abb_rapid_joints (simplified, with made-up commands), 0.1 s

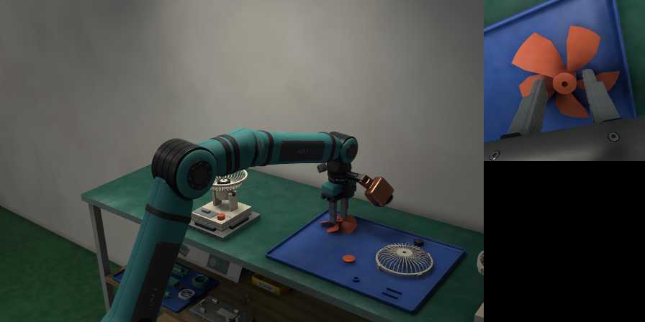R joints -2 24 82 1 74 88, 877 36 35, 0 0 -100, 100 7 0, 40. Camera -291 -1006 863, 57 73 -38, 78 -63 -5
MoveAbsJ [-2.0,23.7,82.4,0.6,73.9,87.9], v10, fine, tool0;
g_MoveTo 39.9;

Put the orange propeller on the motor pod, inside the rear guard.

MoveAbsJ [-2.1,23.8,82.4,0.5,73.8,88.0], v20, fine, tool0;
g_MoveTo 0.0;
